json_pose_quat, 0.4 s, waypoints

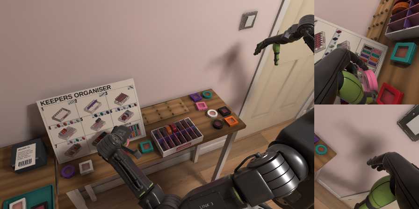R 450 -332 1078, 0 0 -100, 100 0 0, 96, tips 15 -12 123, 21 106 124, 4 106 125, -13 107 122, -28 104 102. L 526 438 859, 28 -1 -96, -60 78 -19, 30, tips 15 -15 124, 15 -76 125, 7 -45 63, -10 -43 56, -22 -42 51. Base. Camera -24 613 1621, 61 -39 -69, -54 -84 -1
{"right": {"position": [0.450, -0.332, 1.078], "rotation": [0.001, -0.707, -0.707, 0.001], "gripper": 0.096, "thumb": [0.015, -0.012, 0.123], "index": [0.021, 0.106, 0.124], "middle": [0.004, 0.106, 0.125], "ring": [-0.013, 0.107, 0.122], "little": [-0.028, 0.104, 0.102]}, "left": {"position": [0.526, 0.438, 0.859], "rotation": [0.133, -0.330, 0.933, -0.053], "gripper": 0.030, "thumb": [0.015, -0.015, 0.124], "index": [0.015, -0.076, 0.125], "middle": [0.007, -0.045, 0.063], "ring": [-0.010, -0.043, 0.056], "little": [-0.022, -0.042, 0.051]}, "base": [0.000, 0.000, 0.000]}

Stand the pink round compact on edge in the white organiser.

{"right": {"rotation": [0.000, -0.707, -0.707, 0.000]}, "left": {"position": [0.518, 0.372, 0.878], "rotation": [-0.035, -0.457, 0.881, -0.115], "gripper": 0.015, "thumb": [0.016, -0.027, 0.123], "index": [0.016, -0.064, 0.124]}}
